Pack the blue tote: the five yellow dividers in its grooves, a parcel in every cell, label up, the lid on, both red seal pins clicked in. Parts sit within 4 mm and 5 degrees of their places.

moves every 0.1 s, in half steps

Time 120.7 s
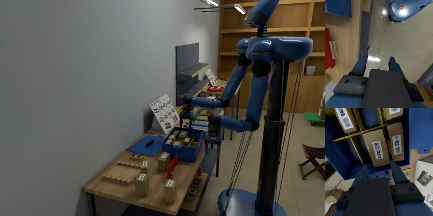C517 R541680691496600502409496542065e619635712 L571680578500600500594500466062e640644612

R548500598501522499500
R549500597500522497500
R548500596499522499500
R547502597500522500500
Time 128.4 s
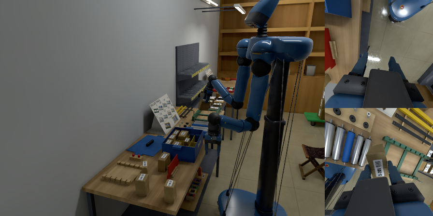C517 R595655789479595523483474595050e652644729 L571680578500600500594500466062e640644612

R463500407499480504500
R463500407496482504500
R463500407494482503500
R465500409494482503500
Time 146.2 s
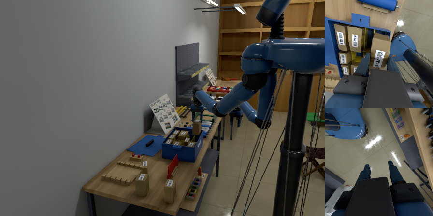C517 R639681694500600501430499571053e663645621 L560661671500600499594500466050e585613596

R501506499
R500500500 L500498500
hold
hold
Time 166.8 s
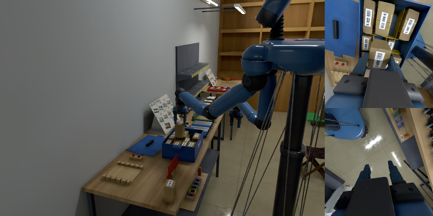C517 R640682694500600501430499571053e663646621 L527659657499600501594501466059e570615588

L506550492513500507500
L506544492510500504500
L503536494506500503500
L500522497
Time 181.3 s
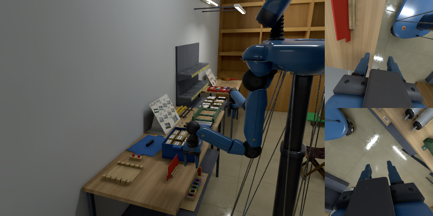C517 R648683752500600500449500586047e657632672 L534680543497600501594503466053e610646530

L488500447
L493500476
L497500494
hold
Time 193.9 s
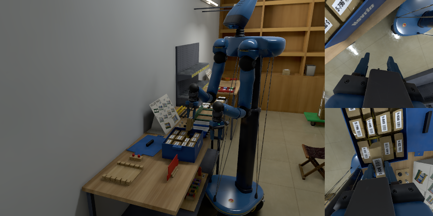C517 R549658681490599488406495535033e599634748 L587678631498600498592503539053e650644678

R505496459503500494500
R502496484
hold
hold
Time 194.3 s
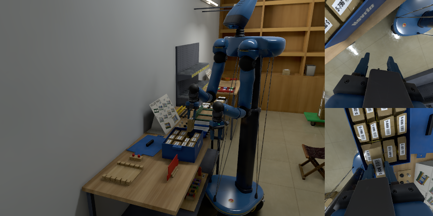C517 R550657678492599489406496535033e597632743 L587678631498600498592503539053e650644678

R501498501
hold
R501504499501500501500
R500524494510500502500
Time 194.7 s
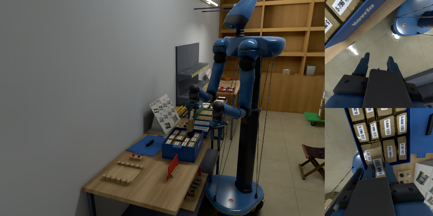C517 R550659678491599490406495535033e597632744 L587678631498600498592503539053e650644678

R502544490517500503500
R503554486520500506500
R504556487518500507500
R504546493510500507500
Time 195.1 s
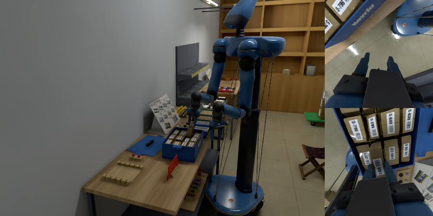C517 R550671675487599504407487533033e598630739 L587678631498600498592503539053e650644678

R504534499503500506500
R506520500
R504510499
R500516500499500496500
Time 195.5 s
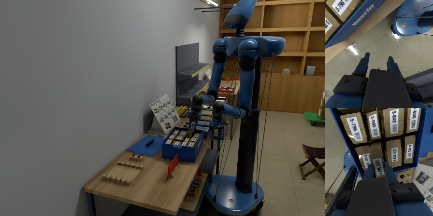C517 R551676675486599505407485533033e600631740 L587678631498600498592503539053e650644678

R496528501499500493500
R491536503496500490500
R489542503495500489500
R490542504496500490500
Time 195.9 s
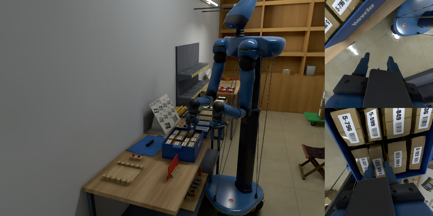C517 R549685675494600502406493534033e598631740 L587678631498600498592503539053e650644678

R494536503497500494510
R497520503500500497503
hold
hold
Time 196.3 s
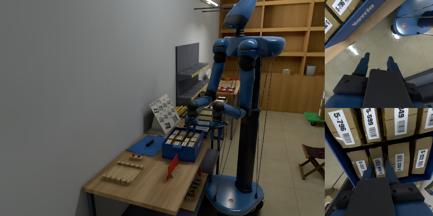C517 R549688675496600502406496533042e596630740 L587678631498600498592503539053e650644678

hold
hold
R500498500 L496500501500500500487
R500484500 L476500501500502500500
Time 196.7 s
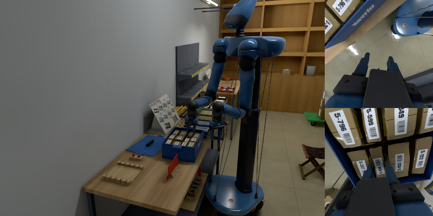C517 R549688675496600502406496533036e596630740 L586678631498600498592503539053e650644677

R501470499 L450498501500504500500
R501464499 L425500500500506500500
R500464506 L407500501501506499500
R500478531 L400500503501506499500
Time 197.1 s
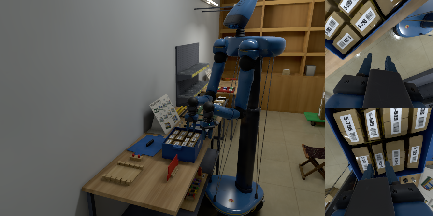C517 R549680676496600502406495533036e596630740 L569678631499600499594502535040e638644670

R502494559 L398498501501508499500
R503500583499500499500 L400498503501508499500
R504500599 L401498504500506500500
R505500603 L404498504500506500500
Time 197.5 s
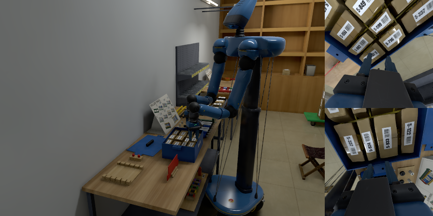C517 R549680696496600501406496534036e601637753 L546679632500600499595500530040e619639663

R504500602 L409500501501506501500
R503502600 L435508499501506501500
R504502602501500499500 L463516499
R504500602 L483512500
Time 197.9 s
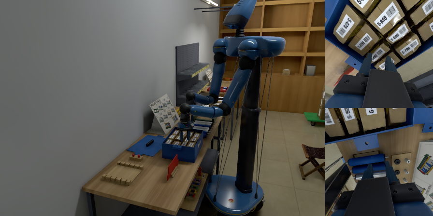C517 R550680719497600501406497533036e609642767 L533681632500600500596499527040e607634660

R505500601500500497500
R505500603
R504500602
R504500602
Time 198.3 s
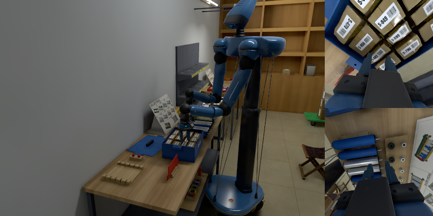C517 R551680741498600500406498534036e618644777 L533681632500600500596500527040e607634660

R501500602
R501500602
R504500602501500499500
R504500602
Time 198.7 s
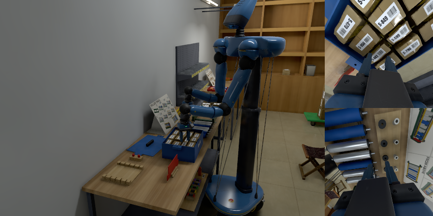C517 R551680764499600500406499534036e626644781 L533681632500600500596500527040e607634660

R503500603
R503502603
R501502602
R503500600
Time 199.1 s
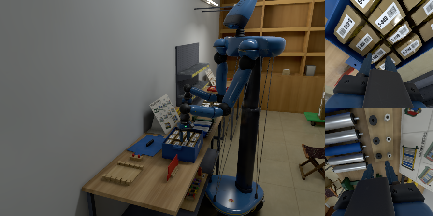C517 R552680787499600500406499534036e629644781 L533681632500600500596500527040e607634660

R503500595
R502500574
R501500550
R500500525
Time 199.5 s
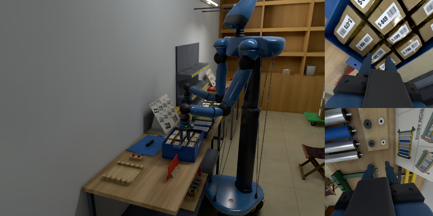C517 R552680801499600500406499534036e627644780 L533681632500600500596500527040e607634660

hold
hold
hold
B500501498
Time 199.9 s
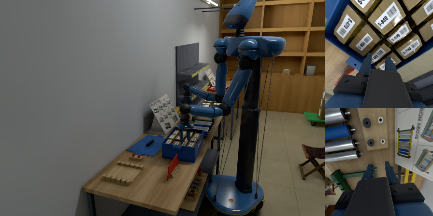C517 R552680802499600501406499534036e627644780 L533681632500600500596500527040e607634660

B502506490
B505513478
B507521466
B509527456
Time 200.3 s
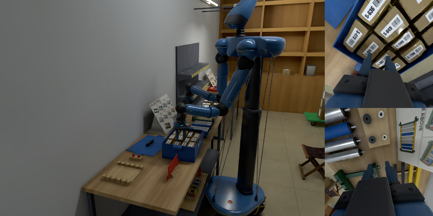C517 R557680803499600500409499541036e629644776 L524680635500600500598500519040e602634658

B511532447
B513536439
B515539433
B516542428
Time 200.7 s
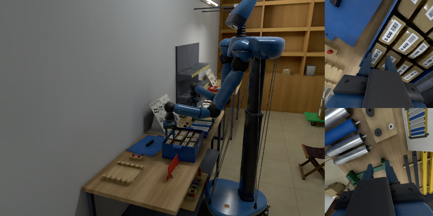C517 R570680803499600501419498558036e635644764 L505681644500600500600500499040e586634652

B516543426
B517543425
B517543426
B516542428
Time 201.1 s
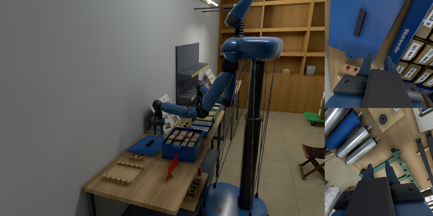C517 R583680801499600501432498573036e638644747 L487681659500600500598500479040e565634650

B514539433
B513535440
B511530448
B509525457
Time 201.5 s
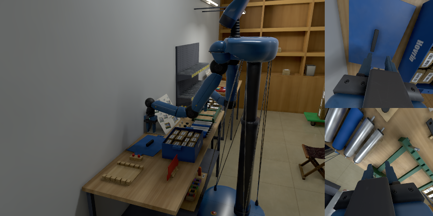C517 R594680796499600501449498586036e638644733 L471681677500600500591500459040e548634652

B506519467
B504512478
B502506490
hold
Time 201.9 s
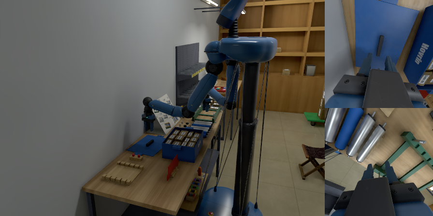C517 R597680794500600501454499589036e638644728 L468681682500600500589500454040e541634653

hold
hold
hold
hold
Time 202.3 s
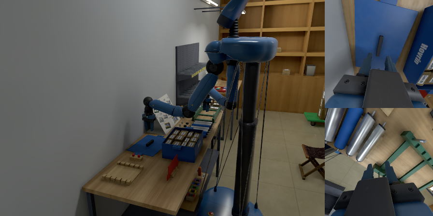C517 R598680794499600501454499589036e638644728 L468681683500600500589500454040e542634653

L500520494
L502540493
L503560497
L503570500
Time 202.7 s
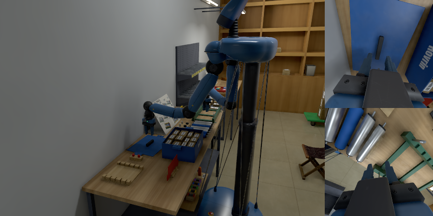C517 R598680794499600501454499589036e638644728 L468691682500600500589500454040e543634653

L501558501
L500538500
L499518499
hold
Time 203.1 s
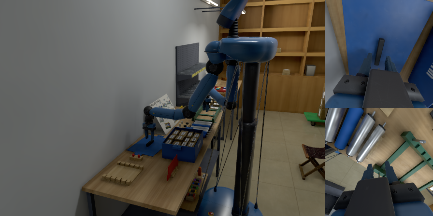C517 R598680794499600501454499589036e638644728 L468699682500600500589500454040e543634653

hold
hold
L501500501
hold
L500510500500502500492
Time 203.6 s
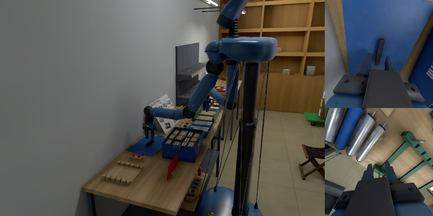C517 R598680794499600501454499589036e638644728 L468699682500600500589500454040e543634653

L500526500
L500534500500500500500
L500536500
L500534500
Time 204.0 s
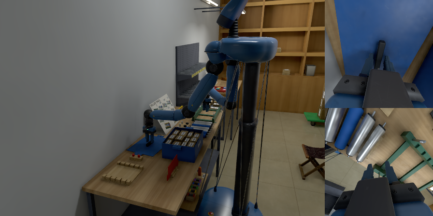C517 R598680794499600501454499589036e638644728 L468707682500600500589500454032e542634653

L501528499
L501518499
L500508500
hold
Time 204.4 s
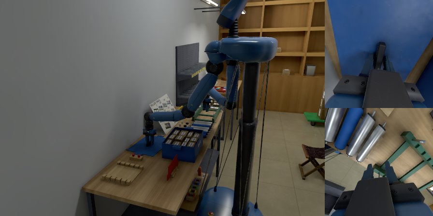C517 R598680794499600501454499589036e638644728 L468710682500600500589500454032e541633653

hold
L500498500500500500468
hold
hold
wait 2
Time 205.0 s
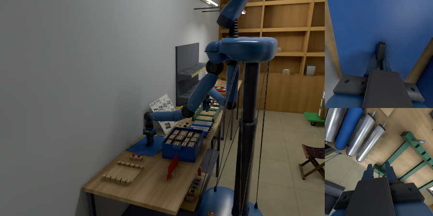C517 R598680794499600501454499589036e638644728 L468710682500600500589500454017e541633653

hold
L500486500
L500460500
L500428500
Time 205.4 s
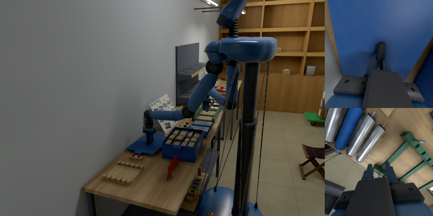C517 R598680794500600501454499589036e638644728 L468704682500600500589500454017e542634653

L501404499
L501392499
L500392500
L514412495
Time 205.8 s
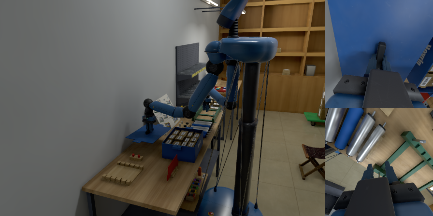C517 R598680794499600501454499589036e638644728 L469681681500600500589500454017e543634653

L538442485500498500500
L567472474500496500500
L590490466501494501500
L601496461501494504500
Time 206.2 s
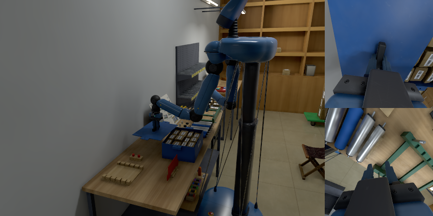C517 R597680794500600501454499589036e638644728 L485676675498600501590502457017e554640648

L604498461503494506500
L602500462503494506500
L602500462501494504500
L601500461500494500500
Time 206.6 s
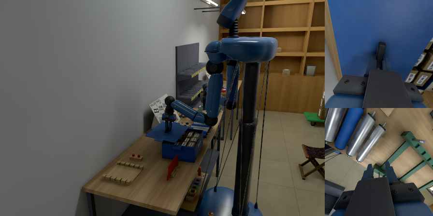C517 R598680794499600501454499589036e638644728 L508676667494600502592507461017e579644639

L601500461500494497500
L598500463499494496500
L594500465497494494500
L577504470497494491500
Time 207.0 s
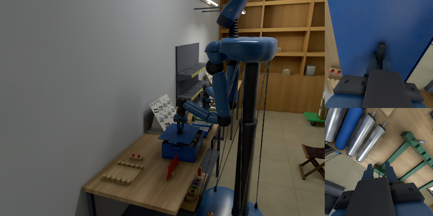C517 R598680794499600501454499589036e638644728 L529676659497600501594503465017e599642630

L547510482499496493500
L520512492499498496500
L506506497
hold
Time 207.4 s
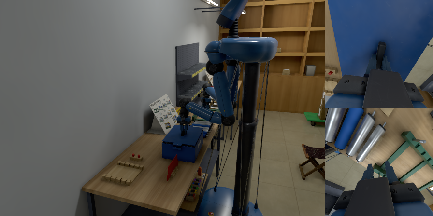C517 R598680794499600501454499589036e638644728 L534678657500600500594500467017e605641628

hold
hold
hold
hold
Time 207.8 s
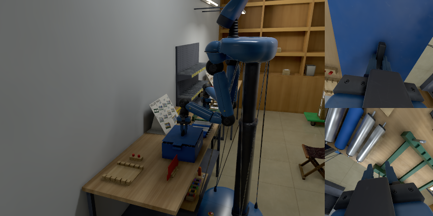C517 R598680794499600501454499589036e638644728 L534678657500600500594500467017e605641628

L501498501
hold
hold
hold
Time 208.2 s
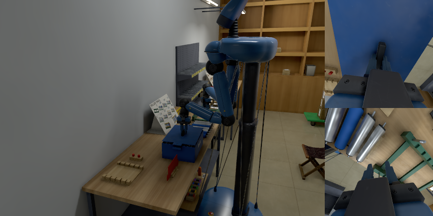C517 R598680794499600501454499589036e638644728 L534678657500600500594500467017e605641628

L499506499
L497516497
L499516499
L500514500500500500514
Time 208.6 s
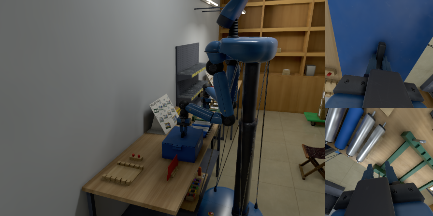C517 R598680794499600501454499589036e638644728 L533681657500600500594500467017e606641628

hold
hold
hold
hold
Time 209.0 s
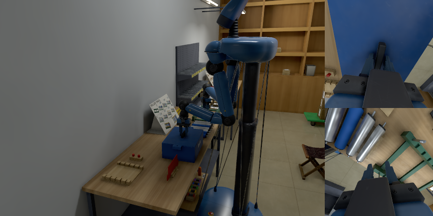C517 R598680794499600501454499589036e638644728 L533682657500600500594500467031e606641628

hold
L501498499
L501484499
L500468500
L500460500501500504500
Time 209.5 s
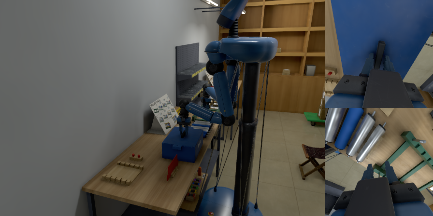C517 R598680794499600501454499589036e638644728 L534678657500600500594500467031e605641628

L497460500503500509500
L477476500503490509500
L453492501503476506500
L438500502503468503500
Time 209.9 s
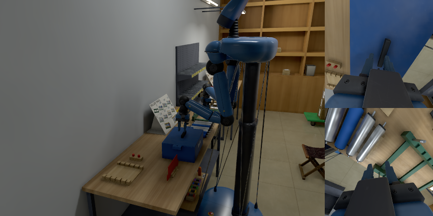C517 R598680794499600501454499589036e638644728 L528673657494600502597506475031e602642630

L429500502503466503500
L425500500503464503500
L425500500503464503500
L428500500503464503500
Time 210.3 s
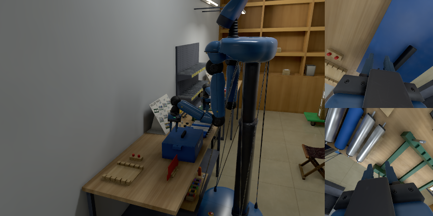C517 R598680794499600501454499589036e638644728 L512673657492600502600508503031e589644635

L428498500504464501500
L428498500503464500500
L426500502501464499500
L426500502501464496500
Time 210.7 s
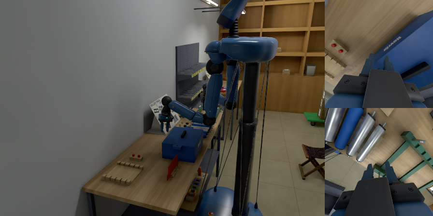C517 R598680794499600501454499589036e638644728 L496673657491600502595508531031e573644639

L428498500501462496500
L438500502501462496500
L450506501500464494500
L455520499499466493500
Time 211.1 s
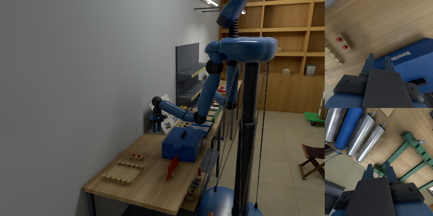C517 R598680794499600501454499589036e638644728 L482674657496600501582503557031e558641642

L458532499499468490500
L473538501500472494500
L487536501500478500500
L497522500500488500500
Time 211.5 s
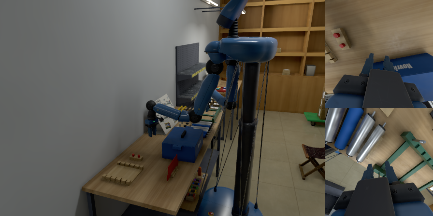C517 R598680794499600501454499589036e638644728 L475682657500600500568500573031e552639643

hold
hold
hold
hold
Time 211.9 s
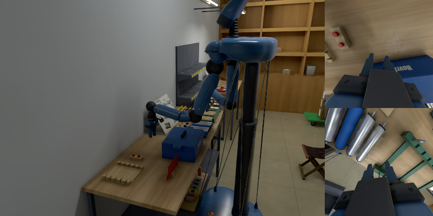C517 R598680794499600501454499589036e638644728 L475683657500600500567500574031e552639643

B499504498
B497512496
B495521493
L499502493 B494528490
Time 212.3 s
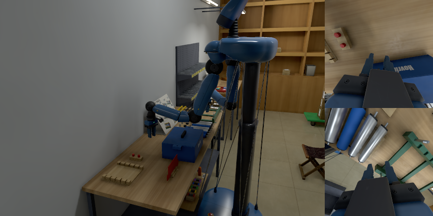C517 R598681791499600501455499589036e637644723 L474682655500600500568500573031e550639639

B492535487
B491540485
B490544484
B490546483
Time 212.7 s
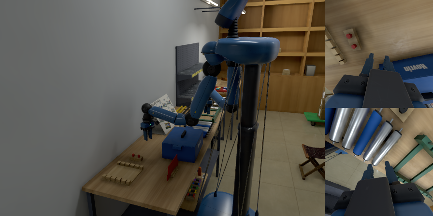C517 R597680774499600501459499591036e633644706 L467683644500600500571500570031e543639626

B490547483
B491546483
B491544484
B491541485
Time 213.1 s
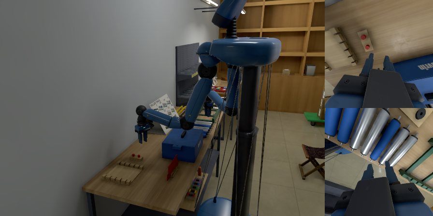C517 R596680755500600501464498593036e628644685 L458683632500600500575500566031e534639610

B492536486
B493530489
B495523492
B497515495
